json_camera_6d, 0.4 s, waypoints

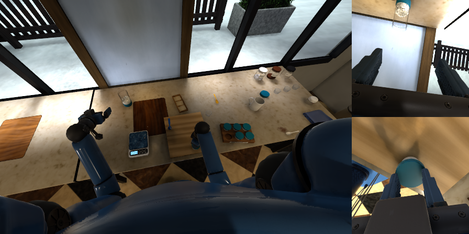R 137 180 855, 0 54 84, 57 -69 44, 40. L -422 -30 709, -15 -42 90, -98 16 -10, 94. Base. Head -10 57. Camera 894, 0 -54 -84
{"right": {"position": [0.137, 0.180, 0.855], "rotation": [-0.821, -0.481, 0.307, 0.571, -0.692, 0.442], "gripper": 0.040}, "left": {"position": [-0.422, -0.030, 0.709], "rotation": [0.100, 0.896, 0.434, -0.983, 0.156, -0.097], "gripper": 0.094}, "base": [0.000, 0.000, 0.000], "head": [-0.181, 1.001]}

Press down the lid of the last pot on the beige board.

{"right": {"position": [0.137, 0.187, 0.865], "rotation": [-0.821, -0.481, 0.308, 0.571, -0.691, 0.443], "gripper": 0.040}, "left": {"position": [-0.422, -0.030, 0.709], "rotation": [0.100, 0.896, 0.434, -0.983, 0.156, -0.097], "gripper": 0.094}, "base": [0.000, 0.000, 0.000], "head": [-0.181, 1.000]}
